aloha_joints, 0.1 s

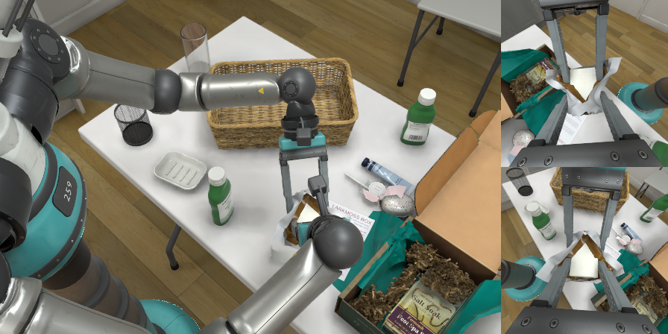R joints 44 13 -41 78 -113 85 -54, 448 58 218, -5 60 -80, 100 7 0, 53. L joints 31 29 -21 87 -108 90 -62, 444 104 207, 5 -63 -78, -100 -9 0, 56. Torso joints 337. Camera 352 -402 1029, -1 59 -80, 100 -4 -4
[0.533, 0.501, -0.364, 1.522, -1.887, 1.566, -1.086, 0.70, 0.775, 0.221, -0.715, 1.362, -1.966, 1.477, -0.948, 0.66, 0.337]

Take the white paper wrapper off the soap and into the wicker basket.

[0.519, 0.488, -0.367, 1.518, -1.888, 1.541, -1.095, 0.68, 0.774, 0.217, -0.712, 1.364, -1.958, 1.472, -0.951, 0.55, 0.338]
